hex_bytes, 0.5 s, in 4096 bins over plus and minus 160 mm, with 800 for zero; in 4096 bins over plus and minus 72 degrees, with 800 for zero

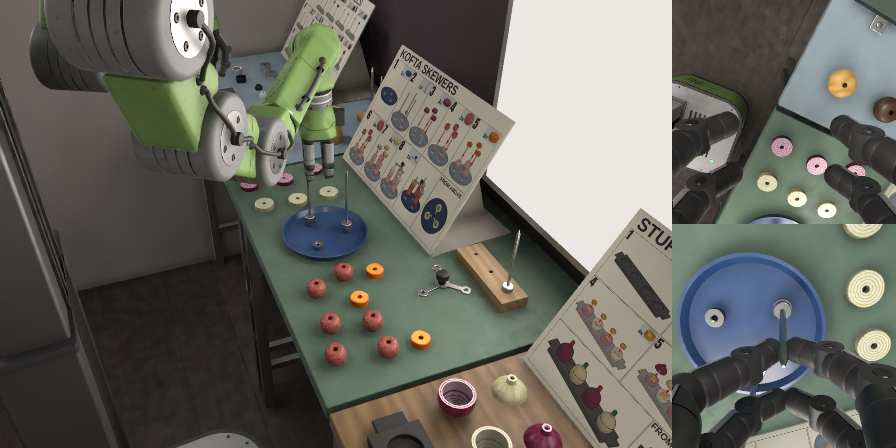R -41 662 1068, 0 100 1, -12 -1 99, 0, tips 18 -8 146, 18 8 146, -18 6 145, -18 -5 146. L -295 554 1306, 0 100 0, 70 0 72, 56, tips 18 36 146, 18 -36 146, -18 -35 146, -18 36 146. Base. Camera 795, 0 59 80, 100 1 0

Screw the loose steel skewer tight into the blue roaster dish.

84475D8018067F3D60FFF8008008008008008008008008008008008008008008008008008008E0800800800800800800800800800800800800800800800
